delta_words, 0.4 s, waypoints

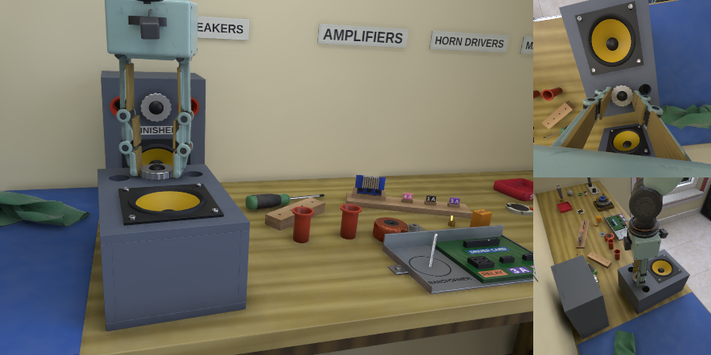R -164 210 708, 0 100 0, -100 0 -1, 53. Camera 369, 2 31 95, 100 -5 0

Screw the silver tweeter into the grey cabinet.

R down 2 cw 39 close 2
